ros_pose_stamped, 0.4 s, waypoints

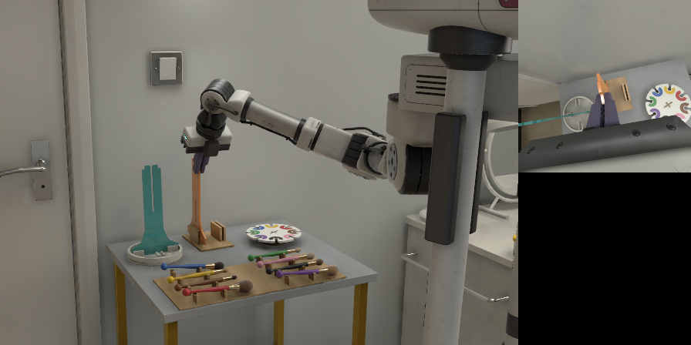R 929 -128 1006, 49 -18 -85, -34 -94 0, 3. Camera -276 965 1377, 66 -72 -23, -74 -68 1
pose: {position: {x: 0.9287, y: -0.1280, z: 1.0059}, orientation: {x: 0.948, y: -0.166, z: 0.268, w: 0.046}}
gripper: {position: 0.0033}

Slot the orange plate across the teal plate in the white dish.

pose: {position: {x: 0.9318, y: -0.0968, z: 1.1505}, orientation: {x: 0.948, y: -0.166, z: 0.268, w: 0.046}}
gripper: {position: 0.0000}
